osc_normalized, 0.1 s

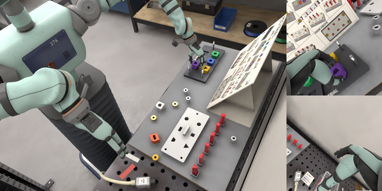R 525 -110 367, 0 0 -100, 100 0 0, 81, tips 13 -10 103, 18 89 104, 3 89 105. L 388 511 54, -8 -13 -99, -99 -12 10, 29, tips 12 -19 104, 17 -60 105, 3 -61 105. Base. Camera 823 -190 866, -51 38 -78, 75 64 -18

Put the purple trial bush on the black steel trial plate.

[0.000, 0.000, 0.000, 0.000, 0.000, 0.000, -1.00, 0.000, 0.000, 0.000, 0.000, 0.000, 0.000, 0.000, 0.000, 0.000, 0.002, 0.005, -0.007, 0.000, 0.000, 0.000, 0.65, 0.000, 0.000, 0.000, 0.000, 0.000, 0.000, 0.000, 0.000, 0.000, 0.000, 0.000, 0.000]
